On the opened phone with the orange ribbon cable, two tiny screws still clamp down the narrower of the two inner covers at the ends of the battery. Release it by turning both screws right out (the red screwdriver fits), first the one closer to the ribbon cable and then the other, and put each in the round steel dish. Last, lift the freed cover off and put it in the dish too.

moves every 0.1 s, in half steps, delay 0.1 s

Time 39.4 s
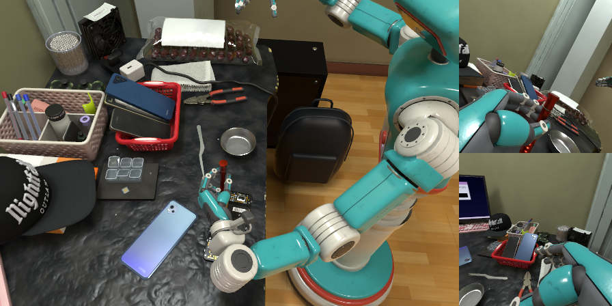C553 R512599426483561423402495517063t510492581i514569582m503570583r492570580l481569568e573617461 L496629340538508592591515461008t510474582i514455583m502458583r493473544l486474540e546645321

L499502508509498505500
L499506513516498508500
L501508509511498504500
L503512503
L502512501
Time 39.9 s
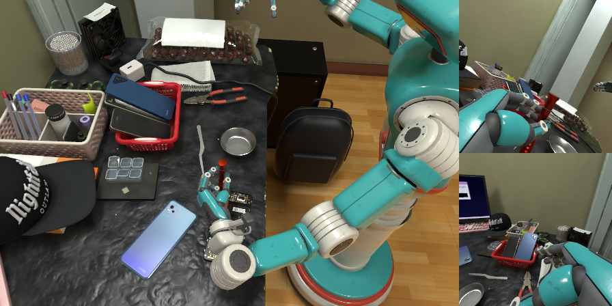C553 R512600426484561423402495517063t510492581i514569582m503570583r492570580l481569568e573617461 L496630342537502593591521464008t510474582i514455583m502458583r493473544l486474540e546646323

L502512501
hold
L504504501500500500500
hold
hold
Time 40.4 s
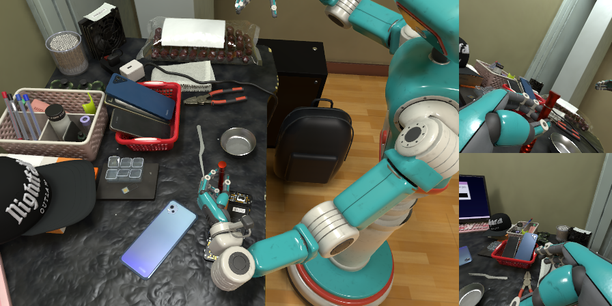C553 R512600426484561423402495517063t510492581i514569582m503570583r492570580l481569568e573617461 L496632342537502593591521464007t512474582i514455583m502457583r493473544l486474540e546647324

L504492501
L504486501
L503488499
hold
L504500500
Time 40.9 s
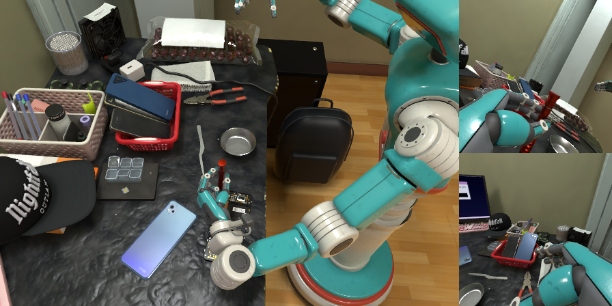C553 R512600426484561423402495517063t510492581i514569582m503570583r492570580l481569568e573617461 L496631342537502593591521464008t511474582i514455583m502457583r493473544l486474540e546646323

L504504500
L504506501
L504508501
L504506501
hold
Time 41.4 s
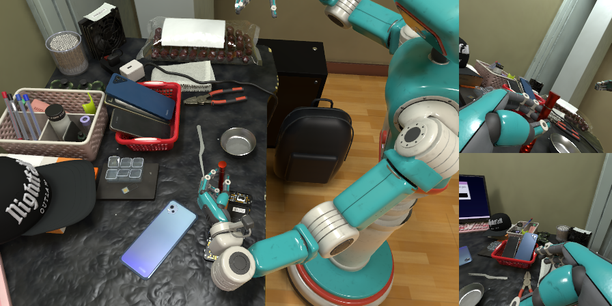C553 R512600426484561423402495517063t510492581i514569582m503570583r492570580l481569568e573617461 L496632342537502593591521464008t511474582i514455583m502457583r493473544l486474540e546647323

hold
L504502501500484500500
L506502500500468500500
L508500501500460500500
L508500501500460500500
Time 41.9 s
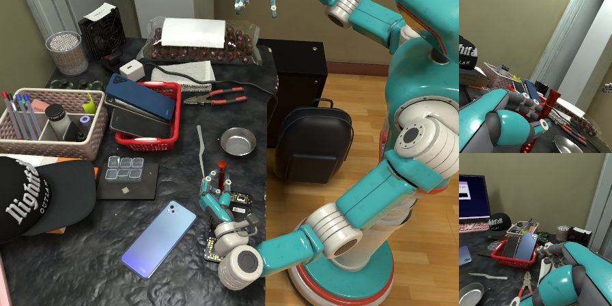C553 R512600426484561423402495517063t510492581i514569582m503570583r492570580l481569568e573617461 L496633342523502597595521478007t512473582i514455583m502457584r493473544l486474540e552653325

L506500500500460500500
L506500500500458500500
L508500501500458500500
L508498501500462500500
L504498500500476500500e524512509
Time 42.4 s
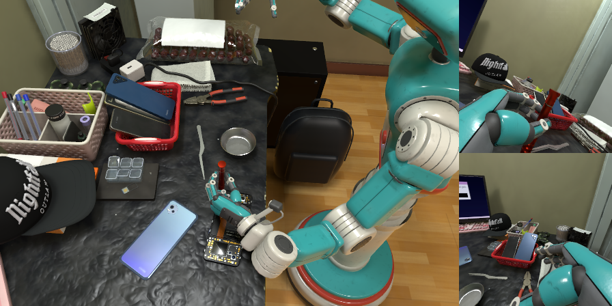C553 R512600426484561423402495517063t510492581i514569582m503570583r492570580l481569568e573617461 L496633343483502598596521516007t512473582i514454583m502457584r493473544l486474540e563660332

L503500499
hold
hold
L504500501500484500500e519506501
L506500502500466500500e539512500
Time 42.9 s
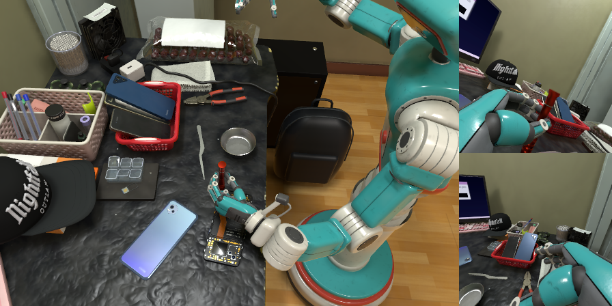C553 R512600426484561423402495517063t510492581i514569582m503570583r492570580l481569568e573617461 L496633343478502597595521521007t512473582i514454583m502457584r493473544l486474540e566661331

L506500502500460500500e545512500
L506500502500460500500e542510503
L506500502500460500500e534510511
L506500502502460501500e527510525
L506500502500460500500e520510542
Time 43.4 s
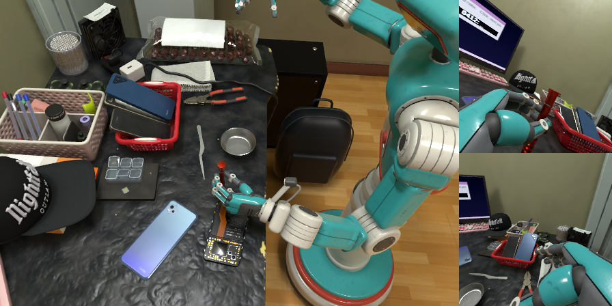C553 R512600426484561423402495517063t510492581i514569582m503570583r492570580l481569568e573617461 L496633343442502581580521556007t512473582i514454583m502457584r493473544l486474540e576664334

L506500502500462500500e515506551
L504498501500474500500
hold
L503500499
L503500499t495503499i500504500m501503498
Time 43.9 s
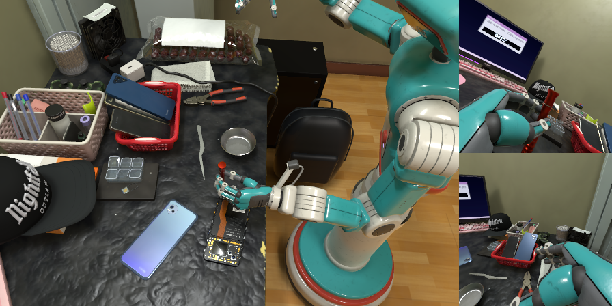C553 R512600426484561423402495517063t510492581i514569582m503570583r492570580l481569568e573617461 L497633343428503569568521570007t512473582i514454583m502457584r493473544l486474540e578665341

Lt494505500m501504498
L501492498t493505499m501505497e492500493
L501484498500506500500i499504500m500505498e488498476
L498486499496532499500t498497498i499501500
L495494502492560499500t501491498i500499500m499503500
